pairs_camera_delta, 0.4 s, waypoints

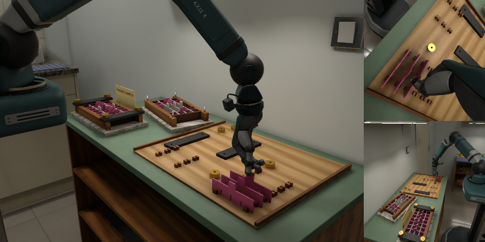R 185 113 761, 42 87 -25, -31 40 86, 0, tips 47 49 117, 20 43 118, 5 40 110. Base. Camera 1254, -1 -94 -33

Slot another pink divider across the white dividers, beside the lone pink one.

position x=-2 y=+21 z=+6 rotation rx=+0.0 ry=-0.2 rz=-0.4 thumb thumb_x=+0 thumb_y=+0 thumb_z=+0 index index_x=+0 index_y=+1 index_z=+0 middle middle_x=+0 middle_y=+0 middle_z=+0 | base forward=+0 left=+0 turn_left=+0.0
